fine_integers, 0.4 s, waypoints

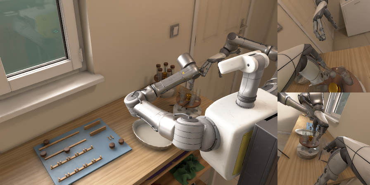R 560 -367 1025, -25 28 -93, 35 92 18, 104, tips 9 -10 133, 25 112 135, 6 113 135, -11 113 131. L 536 -176 1013, -7 -3 -100, -64 77 2, 9, tips 16 -34 134, 17 -70 135, 7 -49 68, -11 -47 60. Base. Camera -424 741 1799, 73 -42 -54, -51 -86 -1
55999,-36656,102475,-4652,-27882,-3425,10370,875,-1002,13306,2487,11232,13489,649,11272,13533,-1134,11315,13133,53557,-17598,101334,10450,-28793,99,876,1593,-3429,13358,1748,-6981,13540,680,-4870,6761,-1068,-4682,6036,0,0,0

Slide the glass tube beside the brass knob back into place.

55928,-36708,102496,-4655,-27890,-3424,10370,877,-993,13308,2491,11221,13493,655,11266,13535,-1140,11305,13136,52470,-18233,101314,10645,-29309,61,0,2094,-6735,11956,2252,-3533,11957,681,-4917,6796,-1067,-4691,6038,-11,-6,-3
